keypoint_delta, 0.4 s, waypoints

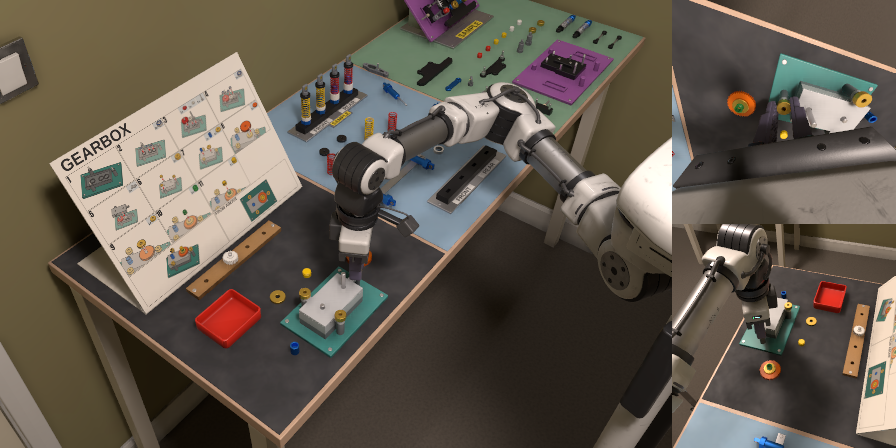R 35 891 794, 0 100 0, -15 0 -99, 19. Camera 952, 0 70 71, 100 0 0

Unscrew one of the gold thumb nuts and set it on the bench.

R500500501476500512524500488
